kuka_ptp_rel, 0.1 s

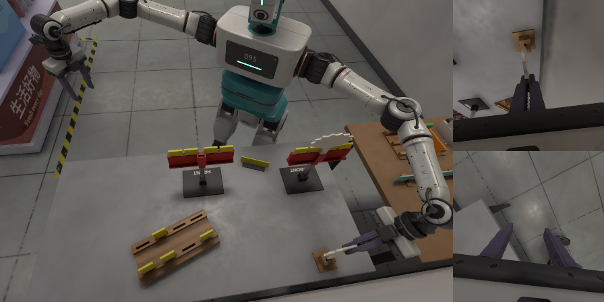R joints 127 62 -127 63 -77 95 86, 481 -560 1013, -1 -6 -100, -100 -1 1, 70. L joints 106 65 -119 46 -46 75 -78, 556 543 941, 34 -37 -86, 78 63 4, 5. Torso joints 330. Base. Camera 874 233 1676, -52 -21 -83, -45 89 6

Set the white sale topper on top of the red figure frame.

L: PTP_REL {A1 3.23, A2 -0.35, A3 -2.01, A4 2.83, A5 0.03, A6 0.34, A7 2.84}
L: GRIP(0.0)
